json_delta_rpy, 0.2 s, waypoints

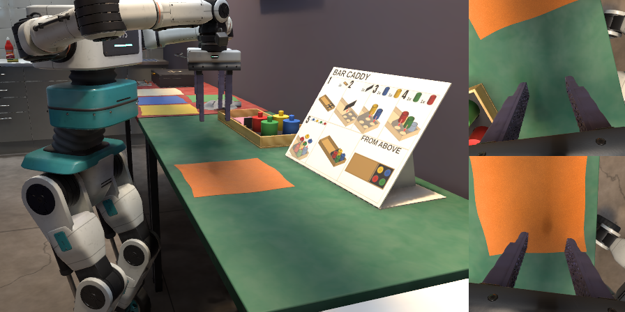R 467 -119 152, 1 0 -100, -93 -38 -1, 55. L 392 60 150, 0 0 -100, -93 -37 1, 55. Base. Camera 793 -1125 361, -25 92 -29, 96 26 1

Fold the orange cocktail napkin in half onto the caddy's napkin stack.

{"right": {"position": {"x": 14.8, "y": -13.4, "z": -10.7}, "rotation": {"roll": 0.0, "pitch": 0.0, "yaw": 1.8}}, "left": {"position": {"x": 9.7, "y": -16.6, "z": -10.6}, "rotation": {"roll": 0.0, "pitch": 0.0, "yaw": 1.8}}}
